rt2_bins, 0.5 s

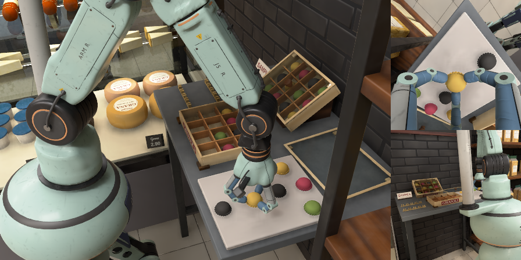R 357 -200 42, 0 0 -100, -27 96 0, 34, tips 0 -25 132, 22 12 133, -22 13 133. Base. Camera 106 -757 732, 17 77 -61, 96 -27 -7

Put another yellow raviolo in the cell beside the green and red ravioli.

0 133 224 129 128 128 128 221 128 128 128 127 127 127 129 126 127 128 128 128
